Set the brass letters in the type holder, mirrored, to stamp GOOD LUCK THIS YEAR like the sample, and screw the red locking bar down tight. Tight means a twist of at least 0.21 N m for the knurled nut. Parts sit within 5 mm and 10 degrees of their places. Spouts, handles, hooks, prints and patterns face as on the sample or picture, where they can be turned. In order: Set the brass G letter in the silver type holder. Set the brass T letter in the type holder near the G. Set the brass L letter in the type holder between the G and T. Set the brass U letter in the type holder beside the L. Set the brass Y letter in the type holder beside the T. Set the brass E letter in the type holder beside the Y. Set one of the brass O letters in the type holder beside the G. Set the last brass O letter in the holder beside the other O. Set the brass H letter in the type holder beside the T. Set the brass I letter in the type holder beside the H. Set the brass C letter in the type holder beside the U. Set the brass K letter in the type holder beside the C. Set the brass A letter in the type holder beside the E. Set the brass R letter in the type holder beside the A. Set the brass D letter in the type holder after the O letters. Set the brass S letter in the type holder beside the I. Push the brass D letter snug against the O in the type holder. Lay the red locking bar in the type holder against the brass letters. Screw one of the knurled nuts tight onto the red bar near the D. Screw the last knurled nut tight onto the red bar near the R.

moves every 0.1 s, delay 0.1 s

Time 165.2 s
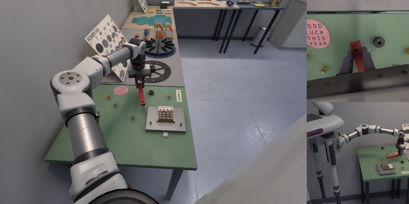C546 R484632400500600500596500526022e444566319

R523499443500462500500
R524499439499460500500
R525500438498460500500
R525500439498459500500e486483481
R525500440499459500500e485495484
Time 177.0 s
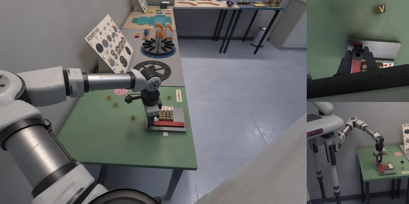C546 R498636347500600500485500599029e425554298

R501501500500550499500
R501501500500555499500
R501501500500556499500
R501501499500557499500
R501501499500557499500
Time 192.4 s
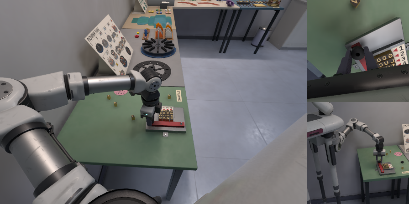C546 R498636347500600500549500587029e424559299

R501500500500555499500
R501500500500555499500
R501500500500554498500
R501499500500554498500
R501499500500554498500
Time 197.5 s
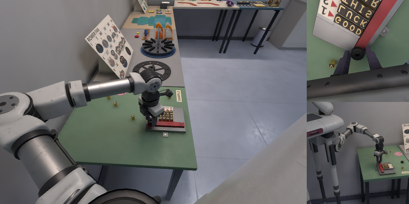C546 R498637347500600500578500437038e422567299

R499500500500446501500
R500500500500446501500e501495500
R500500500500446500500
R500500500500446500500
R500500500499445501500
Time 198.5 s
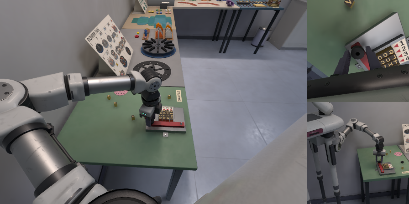C546 R498636347500600500522500598038e424557299

R500500500500465500485
R500500500500479500500
R500500500500492500500
R500500500500498500500
hold
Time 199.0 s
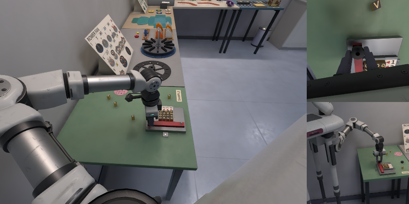C546 R498636347500600500487500599029e425556298

hold
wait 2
R500500500500512500500
R500500500500525500500
R500500500500538500500
R500500500500548500500
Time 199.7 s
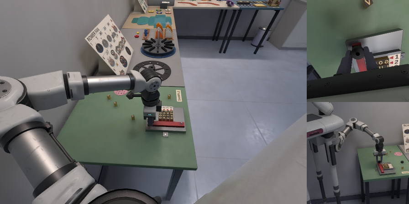C546 R498636347500600500521500598029e424557299

R500500500500553500500
R500500500500554499500
R500500500500554499500
R500500500500555499500
R501500500500555499500
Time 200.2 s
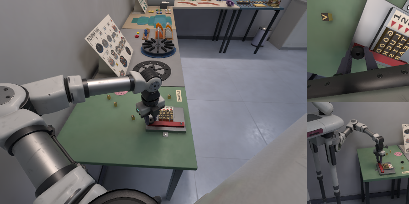C546 R498636347499600500594501534029e423562299

R501500500500554499500
R501500500500554499500
R501500500499554498500e497513500
R501500500499555498500
R501500500499555498500
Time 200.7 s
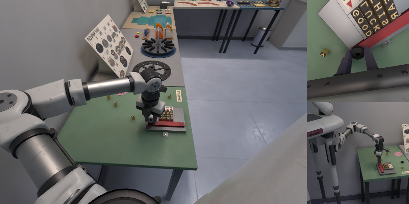C546 R498636347499600500579501438029e422567299

R502500500499554498500
R502500500499554498500
R502500500499555498500
R502500500499555498500
R502500500499554499500
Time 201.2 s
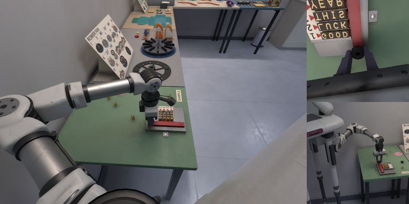C546 R498636347499600501488501401029e421571299

R502500500499554499500
R502499499499555499500
R502499499499555499500
R502499499499554499500
R502499499499554499500
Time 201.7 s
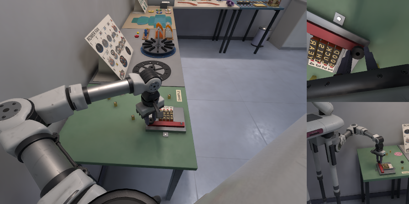C546 R498636347499600501410500457029e421573299

R502499499499555499500
R502499499499555499500
R501499499499554499500
R501499499499553499500
R501499499499546499500
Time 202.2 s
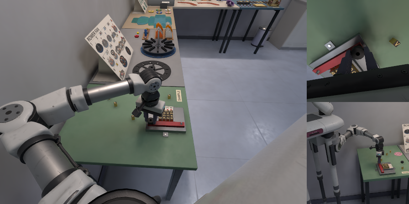C546 R498636347500600501416499554029e421575300

R501499499499535499500
R501499499499520500500
R501499499499509500500
hold
hold
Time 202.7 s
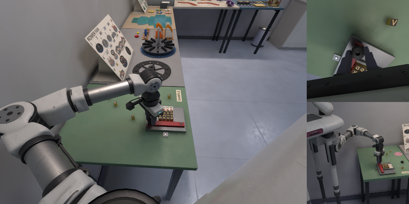C546 R498636347500600501440499580029e421576300

R501499499499499499510
R501499499499499499509
hold
R500499500499500500500
R499500500499498500500
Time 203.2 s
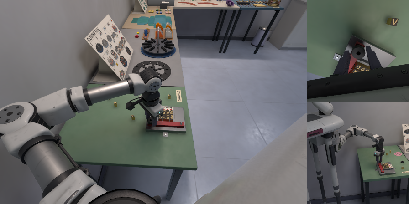C546 R498636347500600500440500580038e421576300

R500500500500489500500e501503501
R500500500500477500500
R500501500500463500500
R500501500500452501500
R500500500500447501500
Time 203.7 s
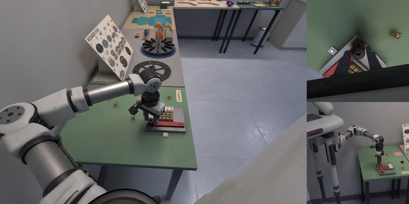C546 R498637347500600500408500539038e421576300

R500500500500447500500
R499500500500447500500
R500500500499446500500
R500500500499446500500e502498501
R500500500500447501500
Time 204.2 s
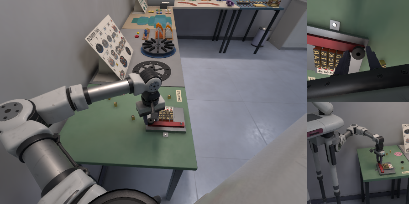C546 R498636347500600500418500443038e421573300

R500499500500447501500
R500499500500446500500
R500500500500446500500
R500501500500447501500e500497500
R500500500500447501500
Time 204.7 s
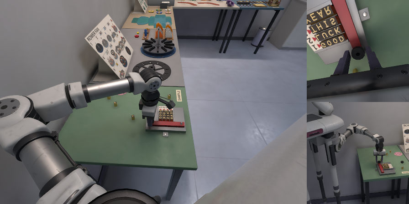C546 R498636347500600500503500400038e422570300

R500500500500447500500
R500500500500447500500
R500500500500448500500
R500500500500455501500
R499500500500465501485
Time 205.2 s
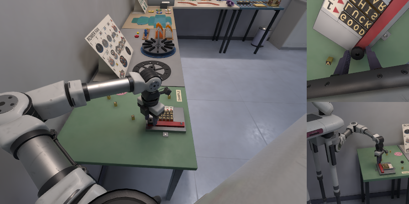C546 R498636347500600500583500444038e422567299

R500500500500480500500
R500500500500492500500
hold
hold
hold
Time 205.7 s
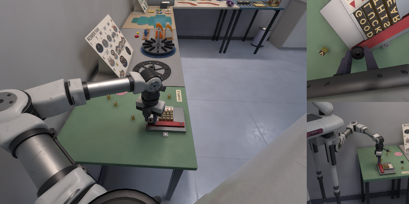C546 R498636347499600500592501461029e422566299

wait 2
R501500500500510499500
R501500500500521499500
R501500500500533499500
R501500500500542499500
R501500500500546499500e499511501
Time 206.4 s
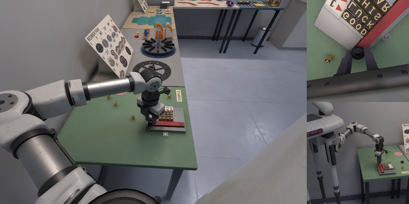C546 R498636347499600500566501425029e422567300

R501500500500547499500
R501499500499548499500
R501499500499548499500
R501499500499547498500
R501499500499546498500
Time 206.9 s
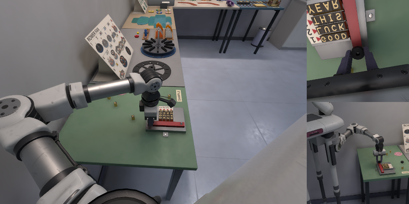C546 R498636347499600501484501401029e421571299

R501499500499540499500
R501499500499531499500
R501499500500519500500
R501499500500510500500
hold
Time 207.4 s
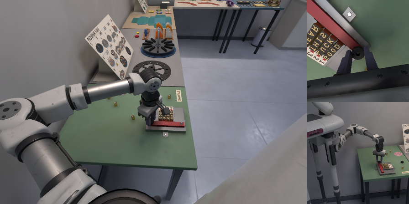C546 R498636347500600500442500419029e421573300

hold
R501499500500511500500
R501499500500521500500
R501499500500526500500
R500499500500527500500
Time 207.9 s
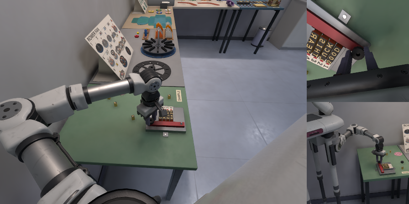C546 R498636347500600500425500434030e421573300

R500499501500519500500
R500499501500509500500
R501500501500504500500
hold
hold
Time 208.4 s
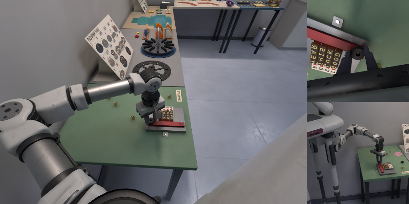C546 R498636347500600500415500447030e421573300

R500500501500501500510
R500500501500501499508
hold
hold
hold
hold
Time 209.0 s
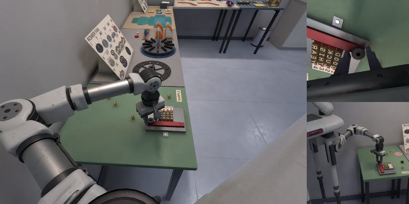C546 R498636347500600500414500448038e421574300

R500498500
R500494500
R500490500
R500487501500499501500
R500488506500494501500
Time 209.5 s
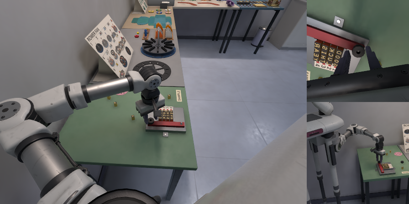C546 R498632347500600500415500448038e421572300

R500493515500486500500
R500498527500474500518
R500500539500462500500
R500501547500456501500
R499501550500453501500
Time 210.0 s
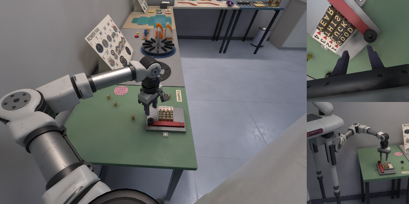C546 R498631363500600499454499411056e428569307

R499500550501452501500
R499500550501452501500e525503522
R500503551501452500500
R500509551501452500500
R500512548501454501500
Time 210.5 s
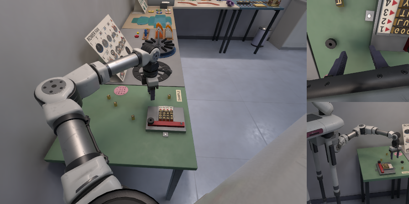C546 R498632391501600499542499409056e443571319

R500514544501458501500
R500513534501468501500
R500508520501481501500
R499503509501491500500
R499501503
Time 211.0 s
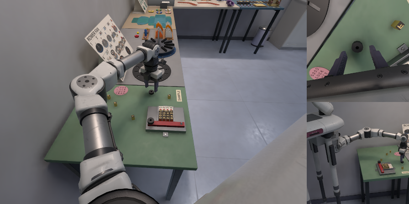C546 R498637405500600499581500441056e455574326

R500500501
hold
hold
R500503500500498500486
R501506500500495500500
R501512499500494500500
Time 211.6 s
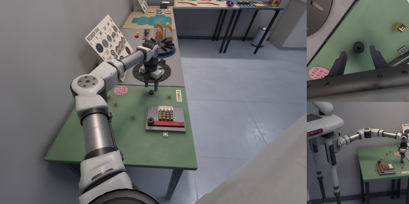C546 R498638406500600500582500443056e455575326

R501516499500494500500
R500516499
R500513500
R500508500
R500503500500500500483
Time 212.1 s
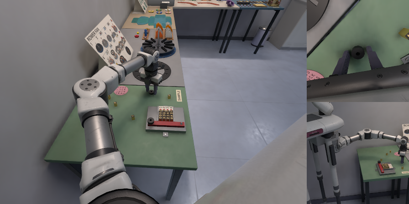C546 R498645405500600500586500448042e455578326

R500501500
hold
hold
R500496500
R500489500
R500476500500499500500
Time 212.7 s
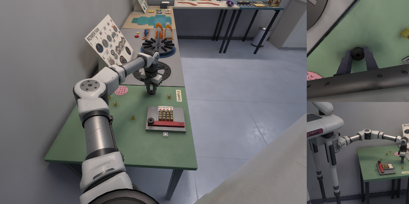C546 R498644405500600500586500448029e455577326

R502468497500497500500
R508471488500489500500
R514479477500478501500
R523489464500466501500
R529496454499457500500
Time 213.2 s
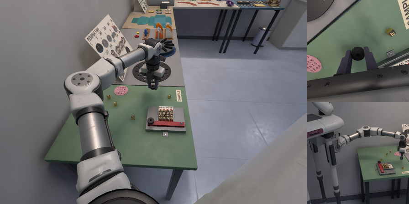C546 R503631398499600501595501470029e451568323

R532500450499452500500
R532500449499450500500
R533501448499450500500
R533500448500450500500
R534500448500450500500
